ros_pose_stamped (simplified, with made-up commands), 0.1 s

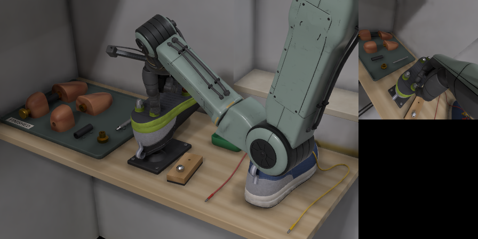R 576 -190 979, 13 4 -99, 34 -94 0, 5, tips 9 40 147, 23 72 150, 8 54 75, -13 52 68. Camera -183 850 1647, 48 -73 -49, -84 -53 -4
pose: {position: {x: 0.5759, y: -0.1898, z: 0.9785}, orientation: {x: -0.983, y: -0.171, z: -0.067, w: 0.011}}
gripper: {position: 0.0045}
thumb: {thumb_x: 0.0093, thumb_y: 0.0396, thumb_z: 0.1468}
index: {index_x: 0.0228, index_y: 0.0724, index_z: 0.1500}
middle: {middle_x: 0.0082, middle_y: 0.0541, middle_z: 0.0755}
ring: {ring_x: -0.0134, ring_y: 0.0516, ring_z: 0.0677}

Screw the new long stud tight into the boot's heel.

pose: {position: {x: 0.5751, y: -0.1890, z: 0.9904}, orientation: {x: -0.984, y: -0.168, z: -0.064, w: 0.014}}
gripper: {position: 0.0115}
thumb: {thumb_x: 0.0133, thumb_y: 0.0326, thumb_z: 0.1478}
index: {index_x: 0.0218, index_y: 0.0784, index_z: 0.1500}
middle: {middle_x: 0.0082, middle_y: 0.0531, middle_z: 0.0795}
ring: {ring_x: -0.0134, ring_y: 0.0506, ring_z: 0.0707}
